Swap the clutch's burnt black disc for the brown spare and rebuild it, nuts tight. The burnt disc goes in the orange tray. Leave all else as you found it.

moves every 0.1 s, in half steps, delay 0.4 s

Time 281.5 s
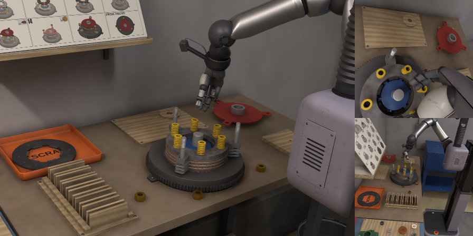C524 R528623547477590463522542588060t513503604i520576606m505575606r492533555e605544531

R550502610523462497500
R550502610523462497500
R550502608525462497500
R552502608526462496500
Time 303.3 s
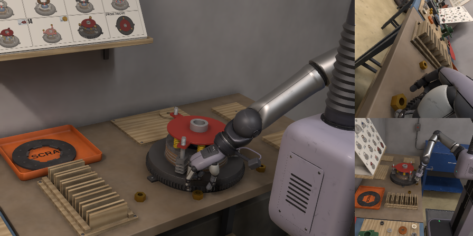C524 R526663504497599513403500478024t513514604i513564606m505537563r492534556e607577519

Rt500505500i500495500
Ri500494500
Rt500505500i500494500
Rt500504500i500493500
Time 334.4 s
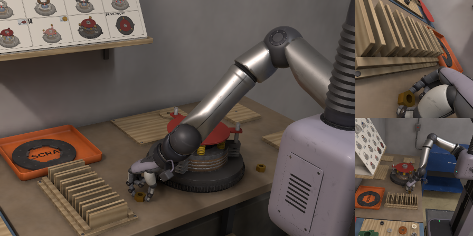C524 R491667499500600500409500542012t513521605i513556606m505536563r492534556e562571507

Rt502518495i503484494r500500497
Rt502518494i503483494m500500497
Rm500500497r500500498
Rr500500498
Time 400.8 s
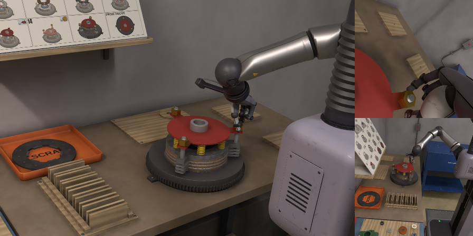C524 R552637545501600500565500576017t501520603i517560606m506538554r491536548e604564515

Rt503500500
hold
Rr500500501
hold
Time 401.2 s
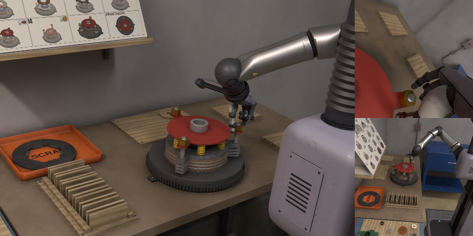C524 R552637545500600500565500576028t511512604i513568605m506536561r492534553e604564515

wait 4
R497482501
R499460502
R504442506500498500500
R513436510500494500500
R535436519500486500500
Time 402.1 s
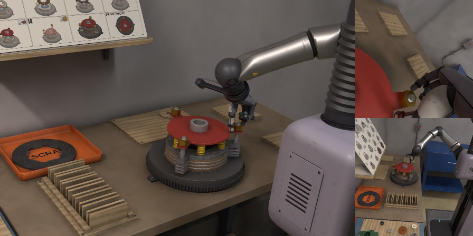C524 R552636545500600500565500576027t512512604i513567605m506536562r492534555e604564515

R558436527501476498500
R577438534501470498500
R586440538500468500500
R586442538500466500500
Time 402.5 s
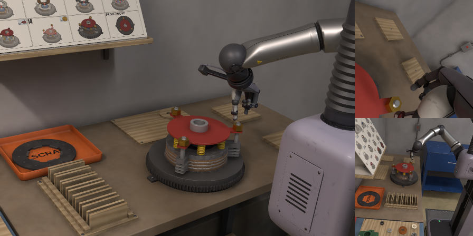C524 R554625546500600500562500579027t513512604i513567605m506536562r492534555e610561513

R580446536501468498500
R567454530501472498500
R551466523501480498500
R529480514501488498500
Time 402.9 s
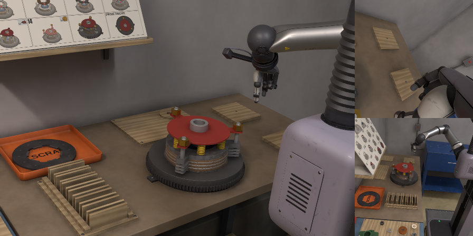C524 R569614553500600500546501589027t513512604i513567605m506536562r492534555e629564507

hold
hold
hold
hold
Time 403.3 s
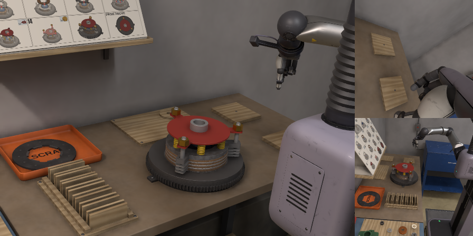C524 R579607557500600500533500594027t513512604i513567605m506536562r492534555e639570503

hold
hold
hold
hold
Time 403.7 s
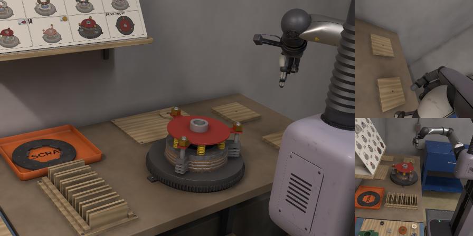C524 R580607557500600500532500595027t513512604i513567605m506536562r492534555e640571503

hold
hold
hold
hold
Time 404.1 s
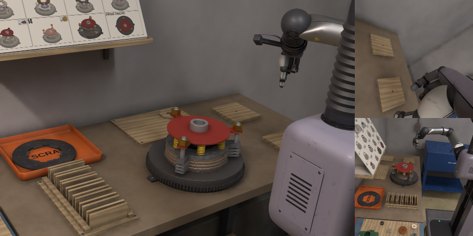C524 R580607557500600500532500595027t513512604i513567605m506536562r492534555e640571503

done
